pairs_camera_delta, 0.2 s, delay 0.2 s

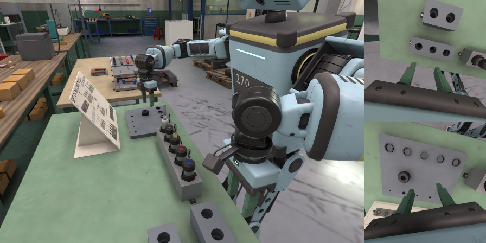R -178 -100 1106, 0 88 48, 68 35 -64, 55. L 120 163 442, 0 88 48, -31 -46 83, 46. Base. Camera 1413, 1 -88 -48

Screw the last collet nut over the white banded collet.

R: position x=-30 y=+12 z=+79 rotation rx=+0.2 ry=-13.3 rz=-7.2 | L: position x=+0 y=+0 z=+0 rotation rx=-0.1 ry=+0.0 rz=+0.0 | base forward=+0 left=+0 turn_left=+0.0
